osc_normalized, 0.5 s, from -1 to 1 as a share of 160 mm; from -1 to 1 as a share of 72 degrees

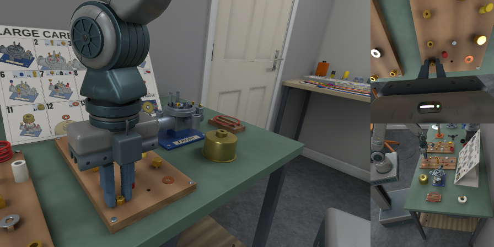R 452 49 14, 0 0 -100, -31 -95 0, 16. Camera 236 237 243, 46 -81 -36, -85 -52 7

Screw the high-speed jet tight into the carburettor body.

[0.000, -0.013, 0.085, 0.000, 0.000, 0.000, 0.84]
